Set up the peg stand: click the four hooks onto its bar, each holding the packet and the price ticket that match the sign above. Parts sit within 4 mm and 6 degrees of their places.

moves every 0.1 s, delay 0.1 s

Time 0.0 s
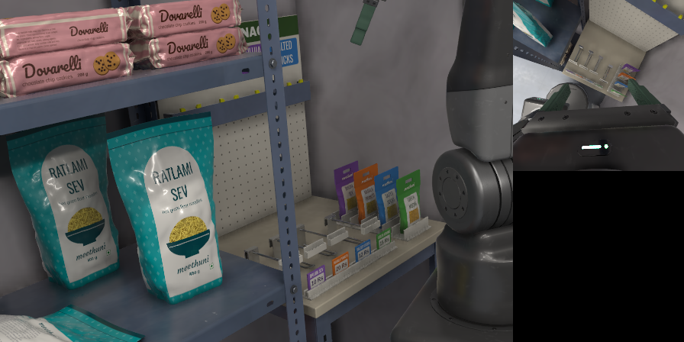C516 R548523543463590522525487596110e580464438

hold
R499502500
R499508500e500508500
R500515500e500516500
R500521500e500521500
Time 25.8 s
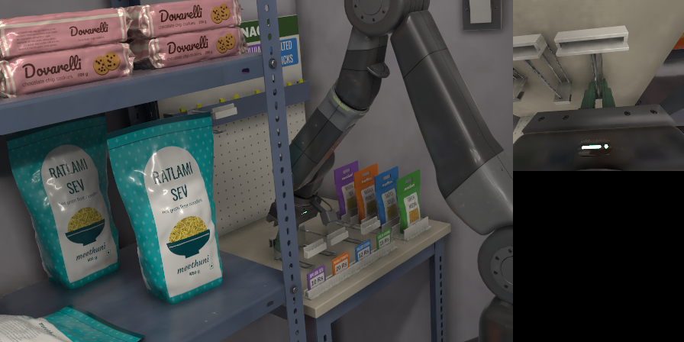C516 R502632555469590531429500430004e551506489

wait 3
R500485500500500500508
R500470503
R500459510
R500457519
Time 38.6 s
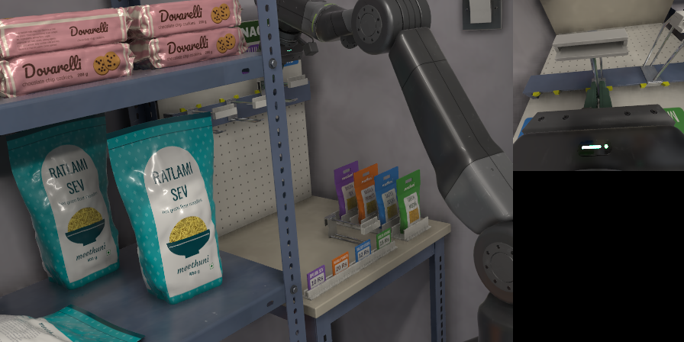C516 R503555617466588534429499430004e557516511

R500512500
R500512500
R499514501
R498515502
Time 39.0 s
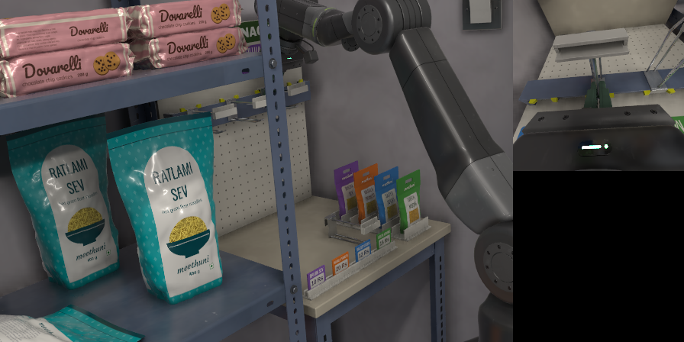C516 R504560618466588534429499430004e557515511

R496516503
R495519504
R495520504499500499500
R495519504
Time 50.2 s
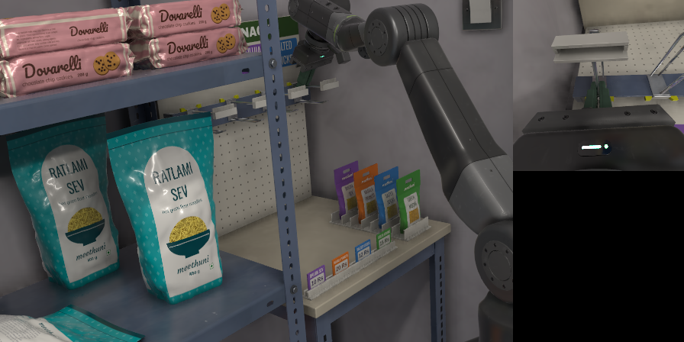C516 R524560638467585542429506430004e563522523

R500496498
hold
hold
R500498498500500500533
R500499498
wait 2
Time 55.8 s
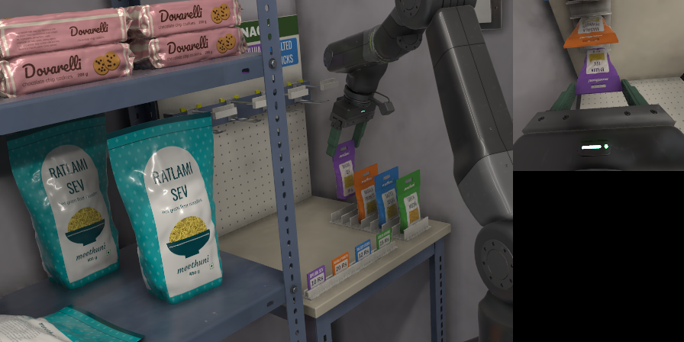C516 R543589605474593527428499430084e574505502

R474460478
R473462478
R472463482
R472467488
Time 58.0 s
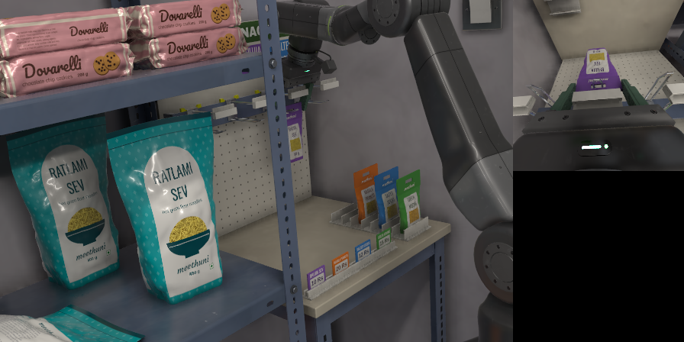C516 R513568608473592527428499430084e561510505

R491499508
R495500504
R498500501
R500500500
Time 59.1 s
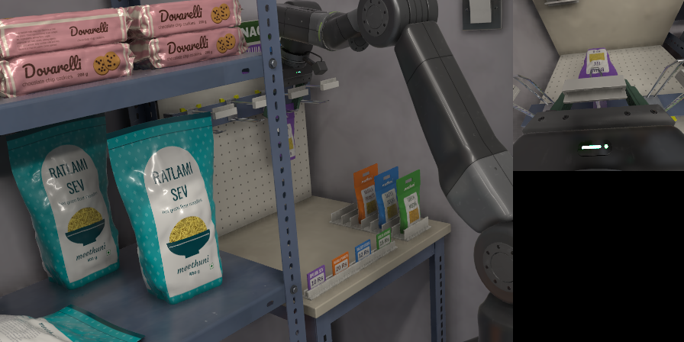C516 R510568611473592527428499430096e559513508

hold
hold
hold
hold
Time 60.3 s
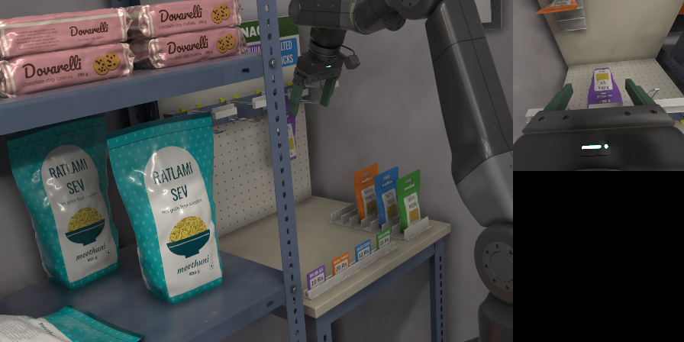C516 R530568597473592528428500430100e572501493

R538531495
R538531494
R538531494
R537530494
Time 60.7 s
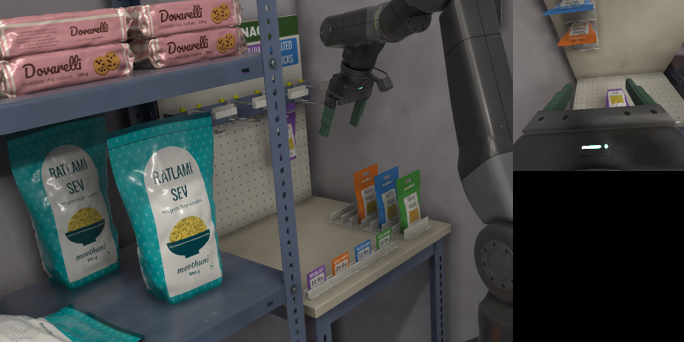C516 R546582595473592527428500430106e577500492

R535531495499499499500
R530531497
R518529501
R505523502
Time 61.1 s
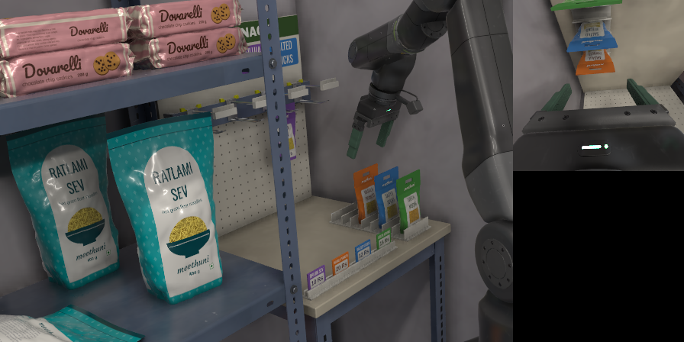C516 R558595594473593526429500430106e580501495

R500514502
hold
R500500499
hold
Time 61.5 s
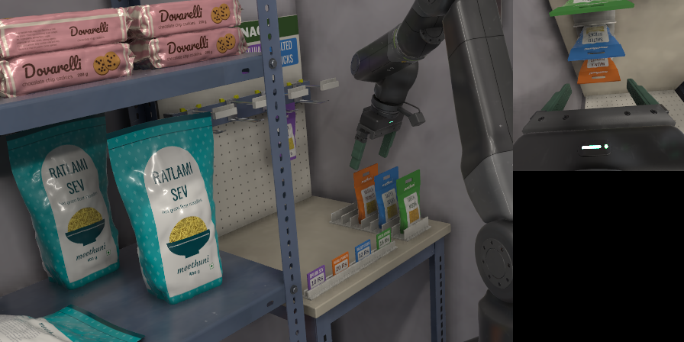C516 R558599595474593526429500430106e580502497

hold
hold
R498509501
R496519503
R495521504
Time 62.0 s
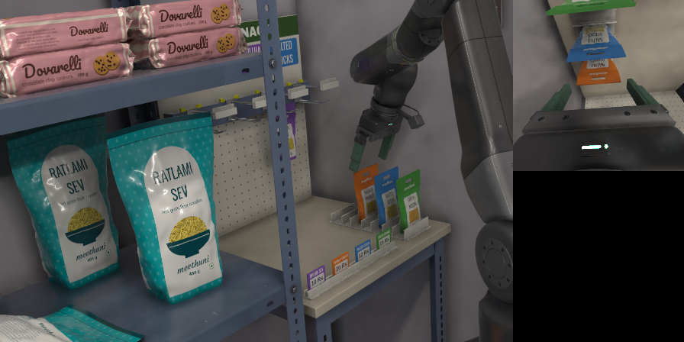C516 R557604596474593526429500430106e579503500

R495516503
R497508501
hold
hold
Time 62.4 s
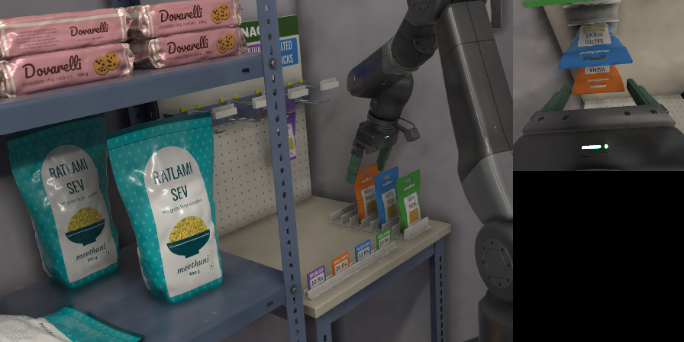C516 R556608597474593526429500430106e578505502

R500499499500501500476
hold
hold
hold
hold
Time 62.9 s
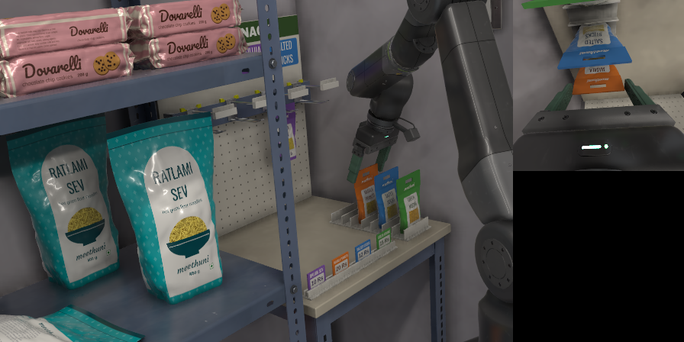C516 R556608597474593526428500430088e578504502

hold
hold
hold
R500486499
R499471499
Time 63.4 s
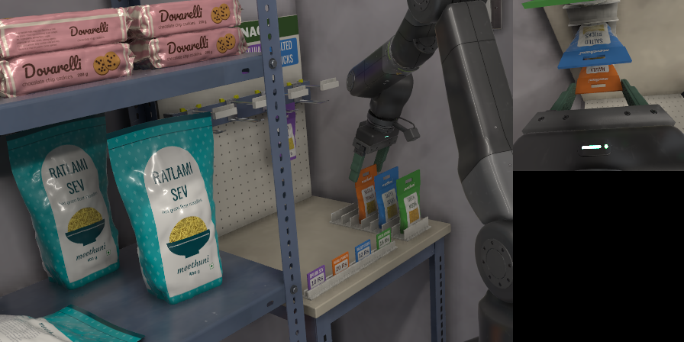C516 R556606597474593526428500430083e578504501

R494461495
R486461489
R473468482
R463478475
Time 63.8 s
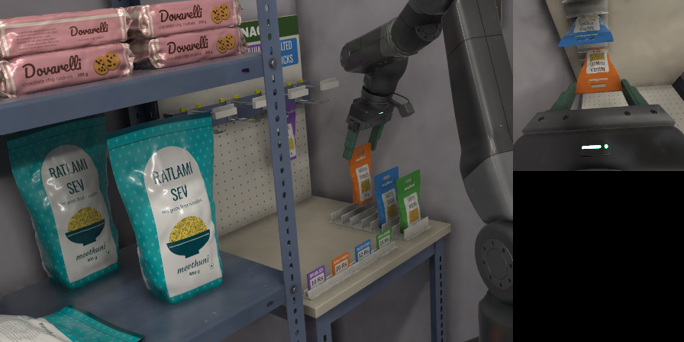C516 R549591593474593526428500430083e578500492

R457483471
R456482471
R457482471
R457483471
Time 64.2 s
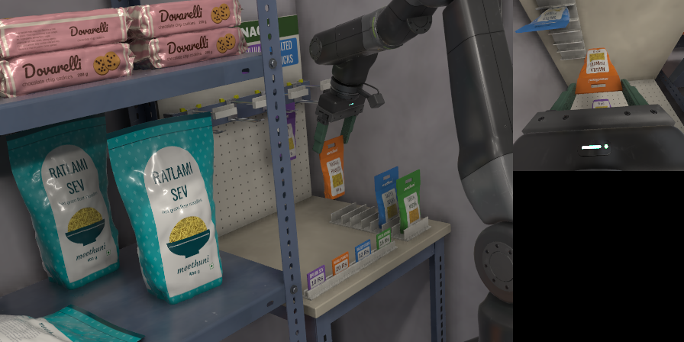C516 R530583581474593526428500430083e575497483

R457483472
R457483472
R458483471
R458483471
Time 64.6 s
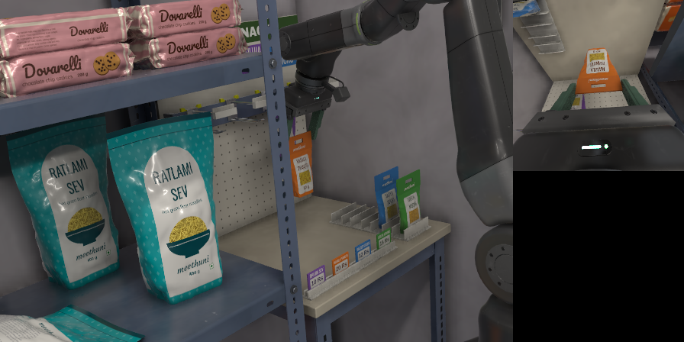C516 R512576569475593526428500430083e572496477

R457483472
R457483472
R458483476
R460485482
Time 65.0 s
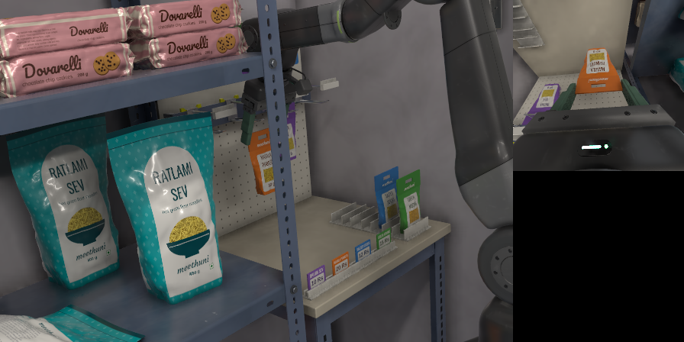C516 R493569558474593527428500430083e567497473

R466489495
R475494506
R487497508
R496498504
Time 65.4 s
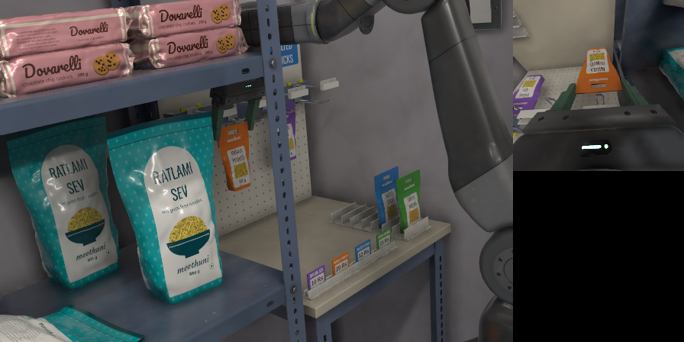C516 R481566558474593526428500430083e560499476

R500498500
hold
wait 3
R502499500
R503499500
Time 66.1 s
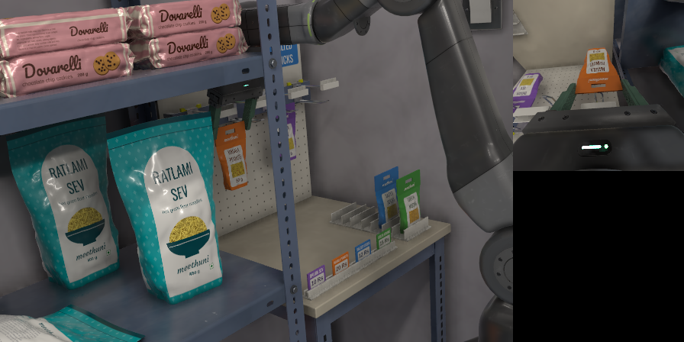C516 R481566558474593526428500430083e560499477

hold
hold
hold
R497499504501500501500
R492499508
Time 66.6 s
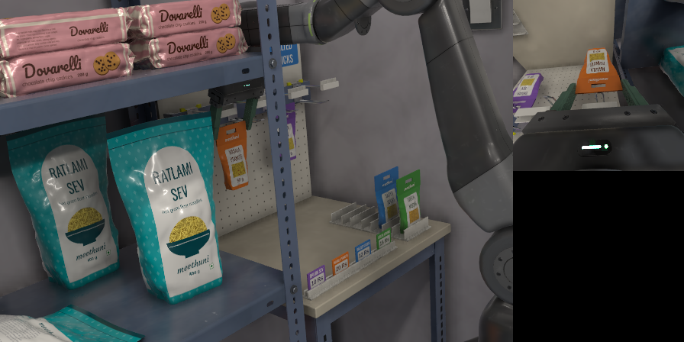C516 R481566559474593527428500430083e559499477

R491499510
R492500509
R491502509
R490503511
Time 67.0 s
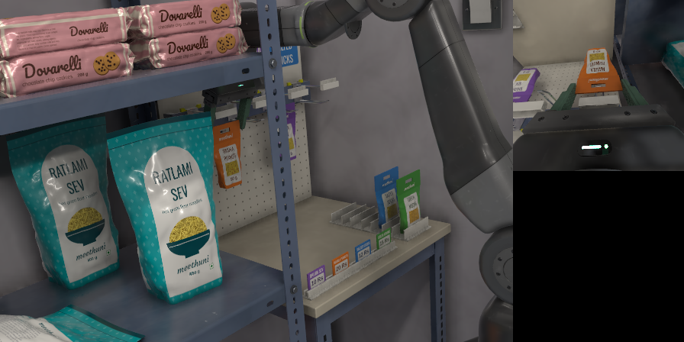C516 R477566563473593527428500430083e555502481

R488502513
R487500514
R488500513
R491500510
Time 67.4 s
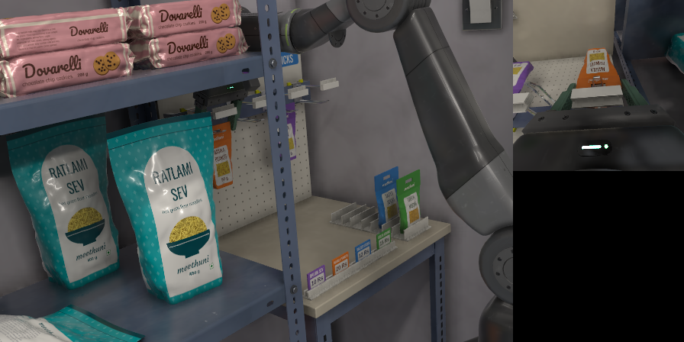C516 R471568569474593527428500430083e549506486

R496499505501500501500
R499500501
hold
hold
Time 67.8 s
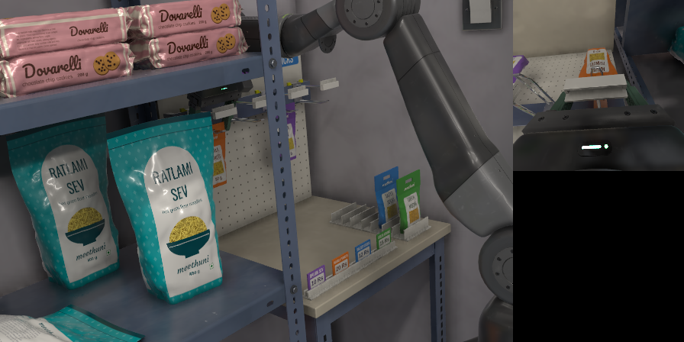C516 R469568571473592528428500430083e548507487

hold
R501499499500500500517
hold
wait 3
R502499500
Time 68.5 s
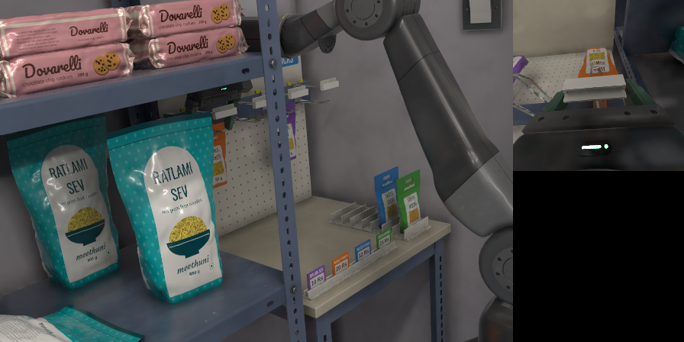C516 R469568571473592528428500430100e548507487

hold
hold
hold
hold
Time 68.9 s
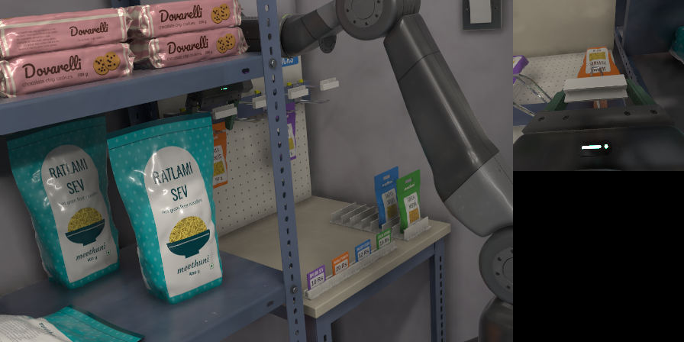C516 R469568571473592528428500430100e548507487

hold
hold
hold
hold
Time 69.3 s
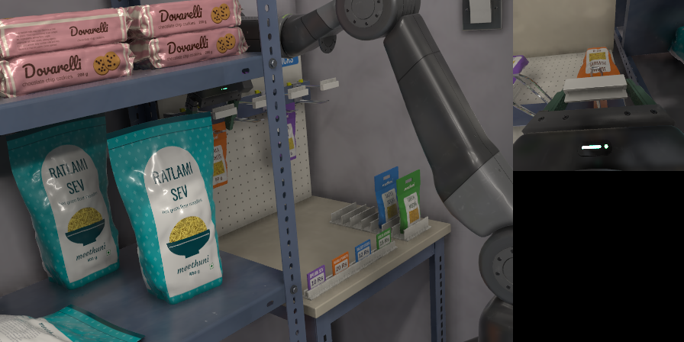C516 R469568571473592528428500430100e548507487

R506488495
R512478488
R523481477
R534493470
R543504471
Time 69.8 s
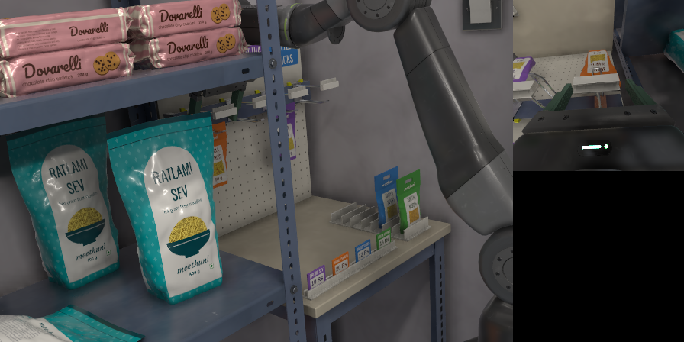C516 R476562564473592528428500430100e557501479

R546511477
R548516483
R549518486
R549519489
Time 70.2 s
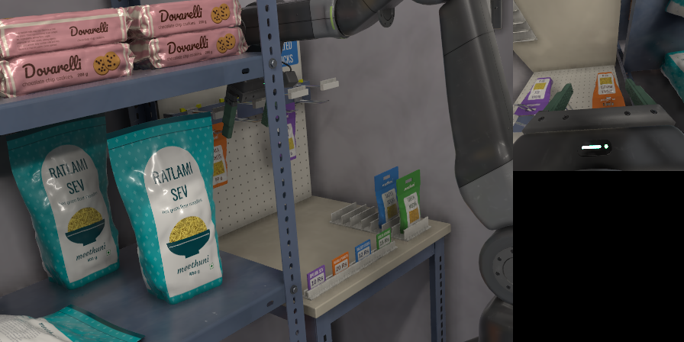C516 R495567555473592528428500430100e573495469

R549520493500500499506
R550519499
R550518504499500499500
R549517511
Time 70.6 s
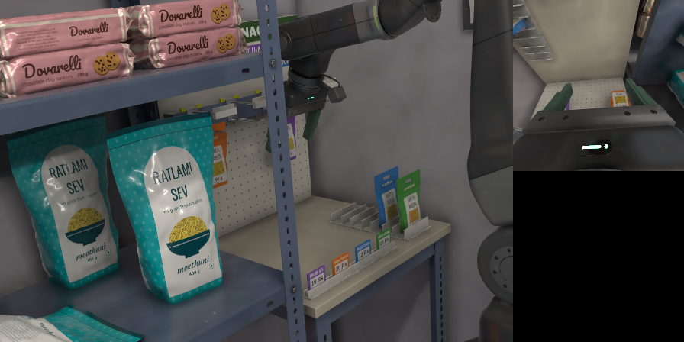C516 R517576553473592528428500430106e582493463

R547517517
R546515522
R544514526
R543513528
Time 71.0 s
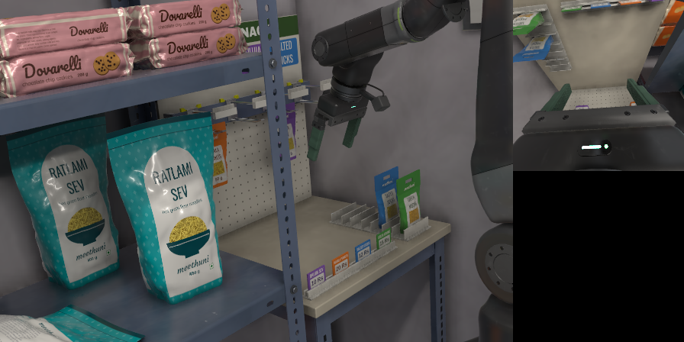C516 R537583561473592527429500430106e584493466

R543513529
R543513529
R542513529
R541514528
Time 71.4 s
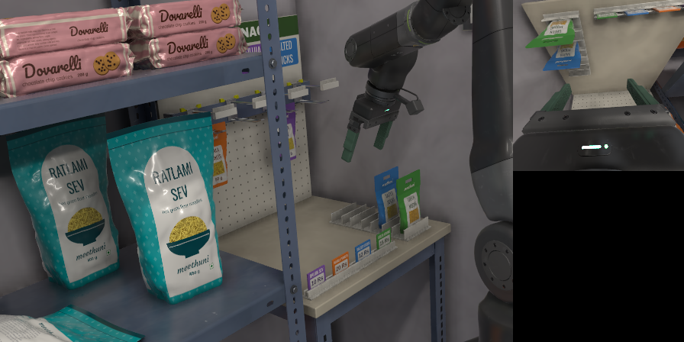C516 R555589573473593527429499430106e584494476

R538516527500500499500
R523519521
R508521513
R501513506
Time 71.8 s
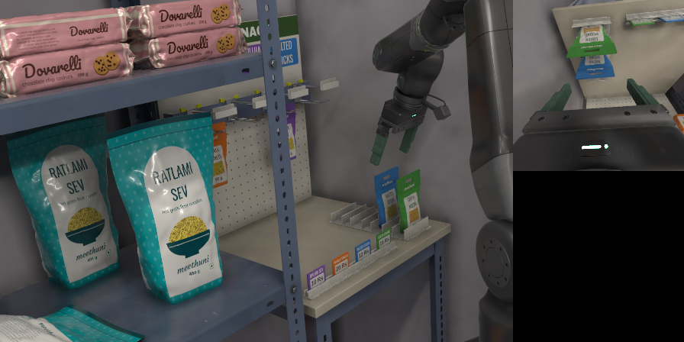C516 R568597584473593526429499430106e585498487

R500505502
hold
hold
hold
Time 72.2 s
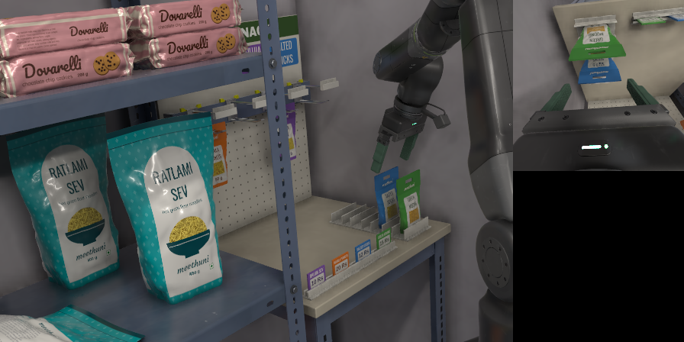C516 R568599585474593527429500430106e585498489

hold
hold
R499499498
hold
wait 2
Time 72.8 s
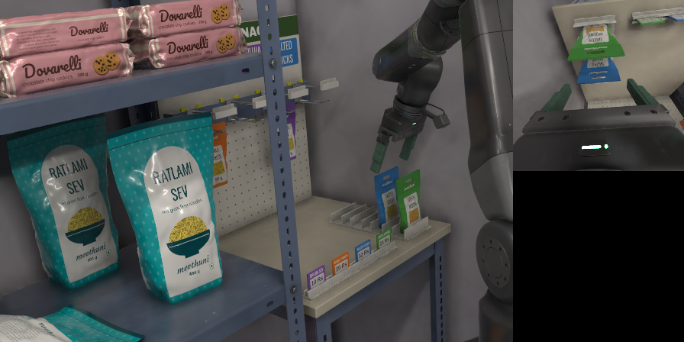C516 R568599585474593527429500430106e584498488

R497509501
R495519502
R494521504
R495516503
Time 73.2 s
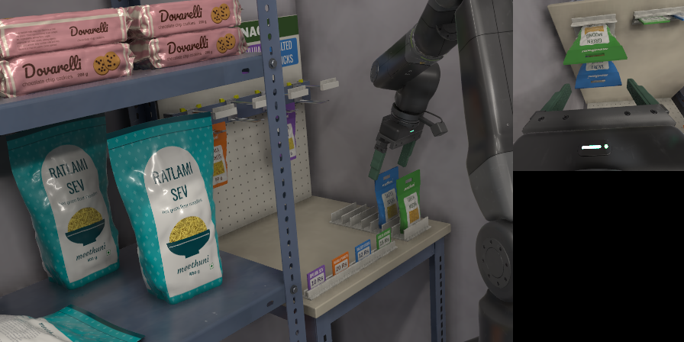C516 R566606586474593527429500430106e583499493

R497509501
hold
hold
R500499499500500500476
hold
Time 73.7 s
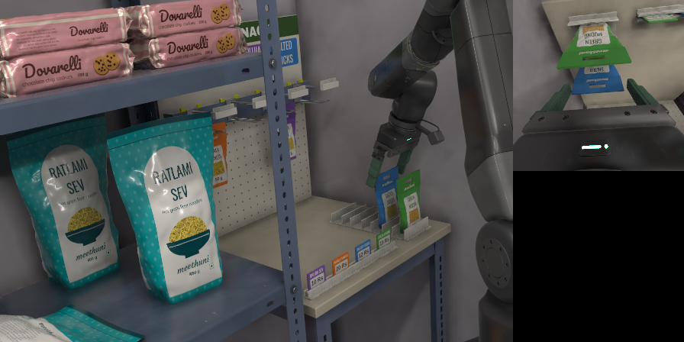C516 R566608586474593527429500430106e582500494

hold
hold
hold
hold
hold
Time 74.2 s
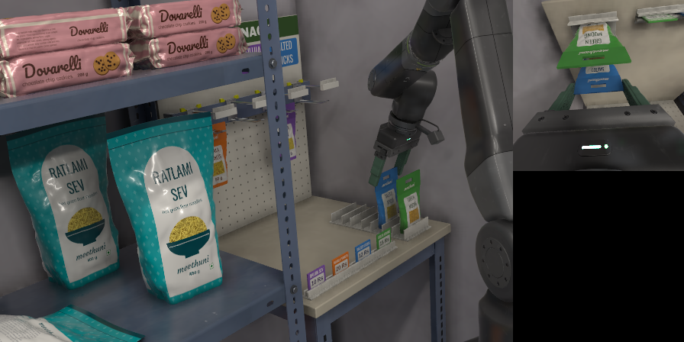C516 R566608586474593527429500430084e582500494

hold
R500487499
R500473500
R499463501
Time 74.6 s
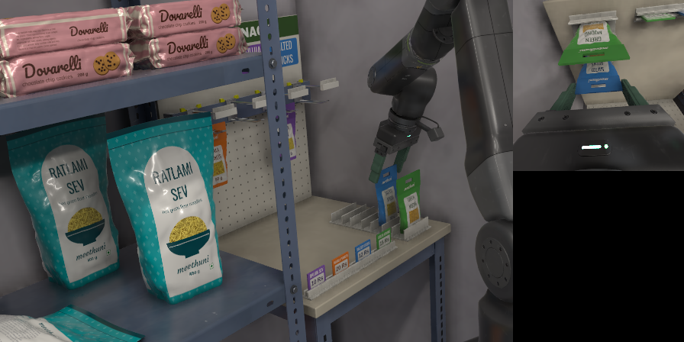C516 R566603587474593527429500430084e583499492

R496460505
R489461515
R482465525
R479468530
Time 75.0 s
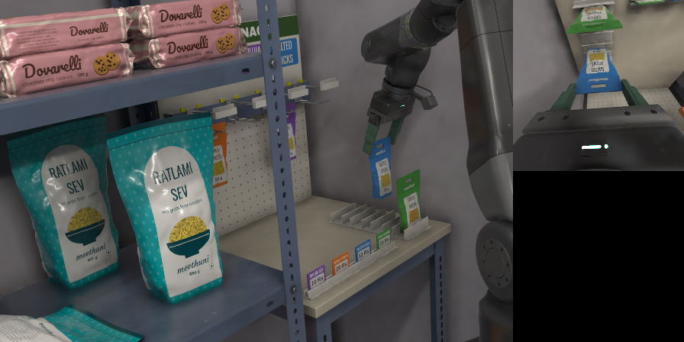C516 R561587593474593526429500430084e582499491

R478468530
R478469530
R478470530
R478473530
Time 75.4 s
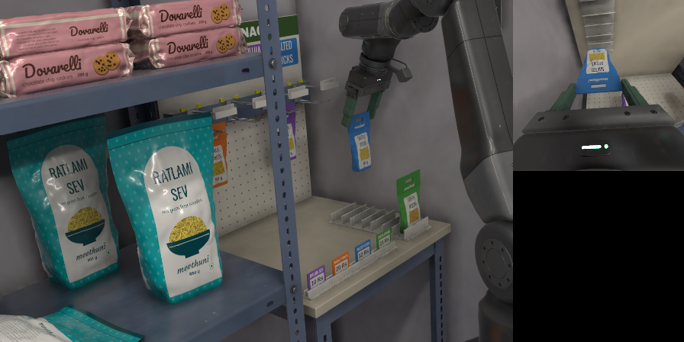C516 R552573607474593526429500430084e578503500

R478477528
R480485523
R484491517
R490496509
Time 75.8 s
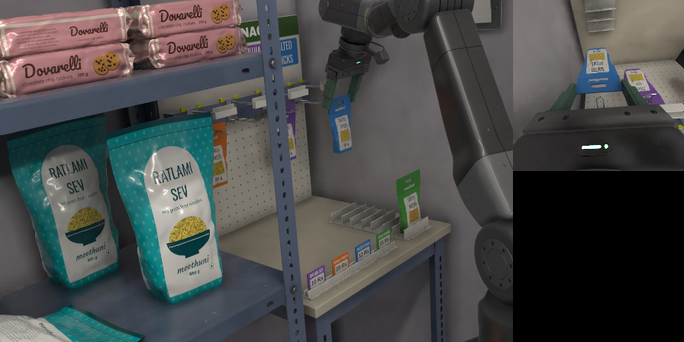C516 R543567617474593526429500430084e573510510

R496498503
hold
hold
hold
hold
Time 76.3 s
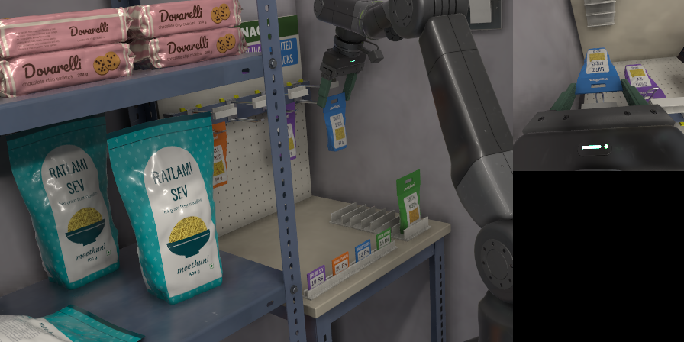C516 R542566618474593526429500430084e572510511

R496499503501500501500
R492498508502500502500
R490499509
R491499508
R490502509
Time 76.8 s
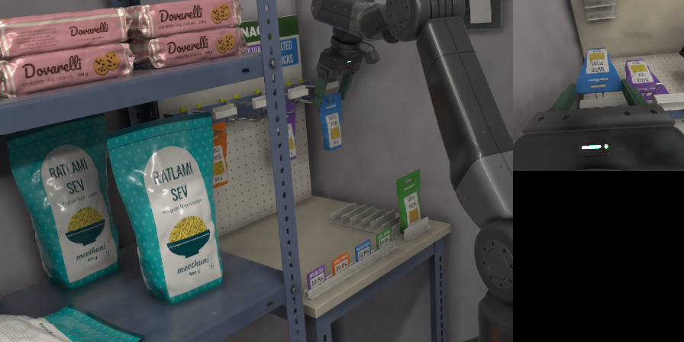C516 R539566622472592528429500430084e570513514

R489504511
R487503512
R485500513
R487499512
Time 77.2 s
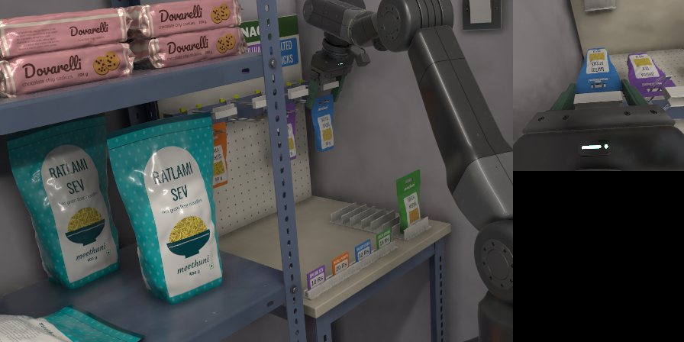C516 R534568627472592528429500430084e567519520

R491500509
R495500504
R498500501
hold
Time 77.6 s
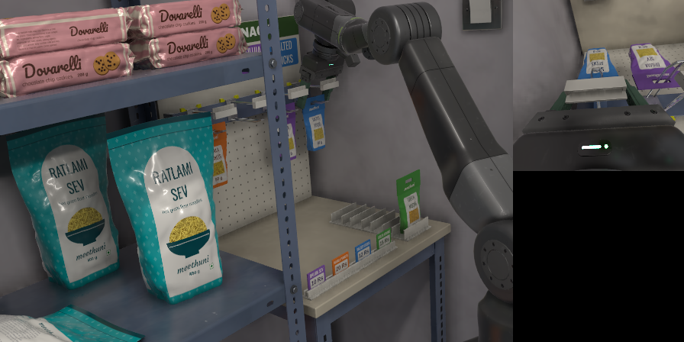C516 R530568631472592528429500430084e565522523

hold
R500499499500500500516
hold
hold
hold
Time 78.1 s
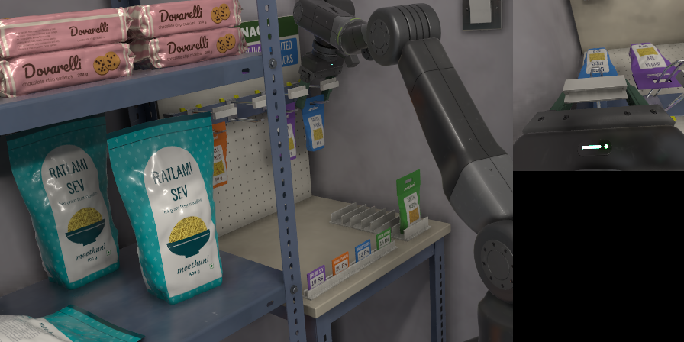C516 R530568631472592528429500430100e565522523

hold
hold
hold
hold
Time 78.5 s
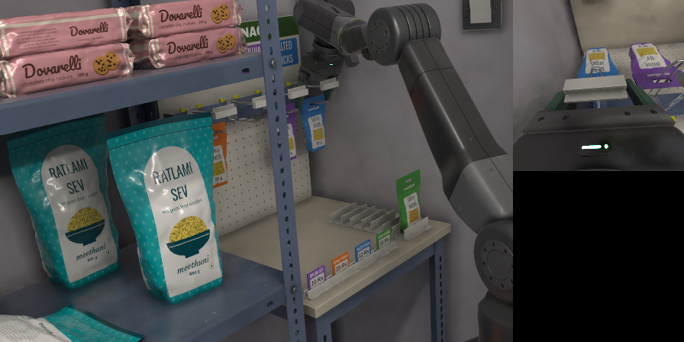C516 R530568631472592528429500430100e565522523

hold
hold
hold
hold
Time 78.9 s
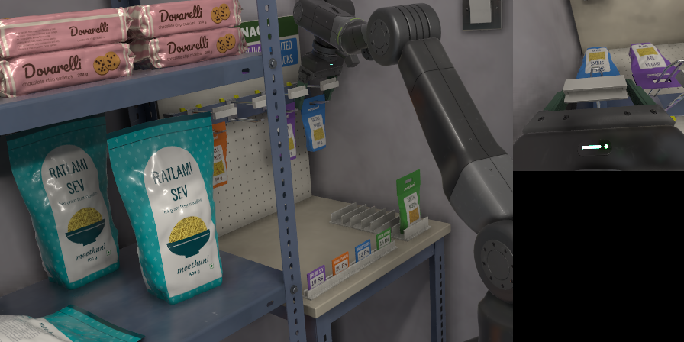C516 R530568631472592528429500430100e565522523

R505488495
R511479488
R522481476
R531494467
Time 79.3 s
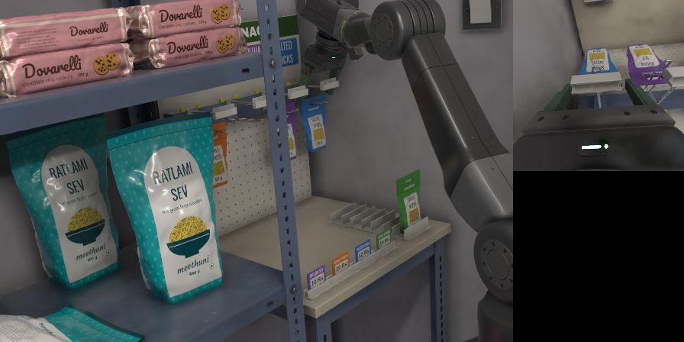C516 R535562626472592528429500430100e568517518

R535505463
R534513463
R532519463
R530523463499500499506
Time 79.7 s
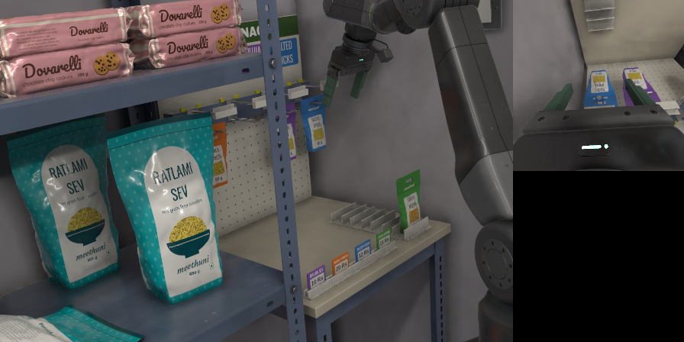C516 R549567610472592528429500430100e577504501

R529525463
R529524464
R530524464
R530524463
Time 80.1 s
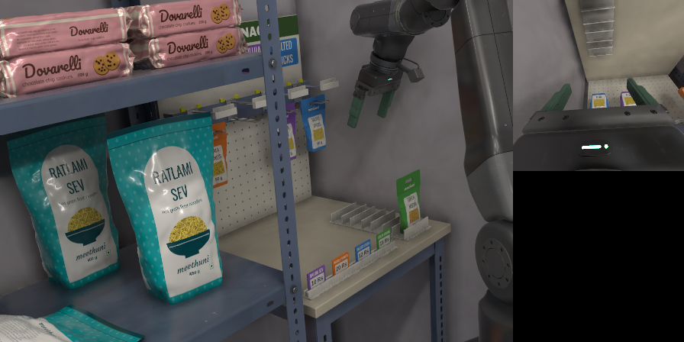C516 R562578595473592528429500430106e583498489

R530524463
R529524464499500499500
R528525465
R525526468
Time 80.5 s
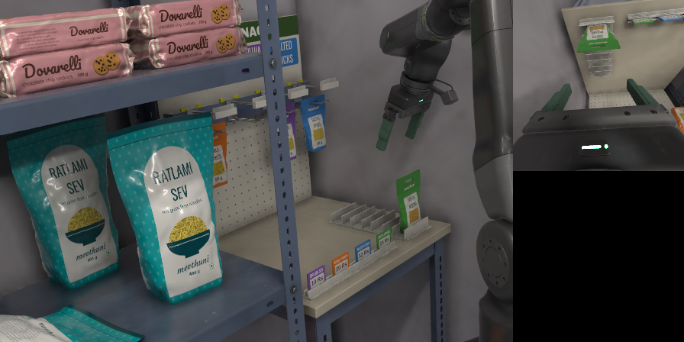C516 R574589579473592527428500430106e588495479

R516526480
R505524493
R499516500
R499506500
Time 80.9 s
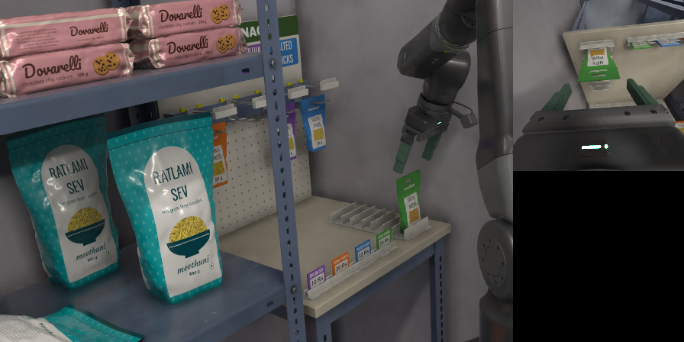C516 R578599574473593527429500430106e589495480

hold
hold
R497510501
R495520503500500499500
R494522505
